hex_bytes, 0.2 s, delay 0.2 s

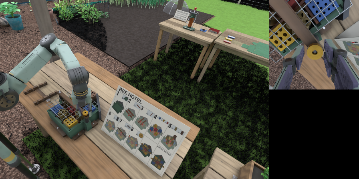R -197 659 502, 0 100 0, 97 0 23, 37. Base. Camera 821, 7 68 73, 99 -10 0

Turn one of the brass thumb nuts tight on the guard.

800800800800800800D31800800800
